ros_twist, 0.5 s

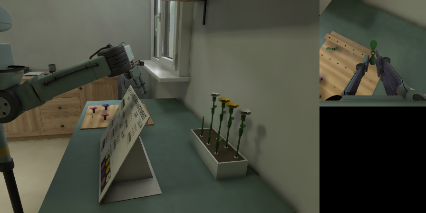R 708 439 196, 45 22 -87, 45 -89 0, 18. Base. Camera 565 -708 465, 20 93 -31, 98 -21 2

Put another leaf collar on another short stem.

twist: {linear: {x: 0.081, y: -0.152, z: 0.015}, angular: {x: 0.00, y: 0.00, z: 0.24}}
gripper: {position: 0.016}
cmd_vel: {linear: {x: 0.000, y: 0.000}, angular: {z: 0.000}}
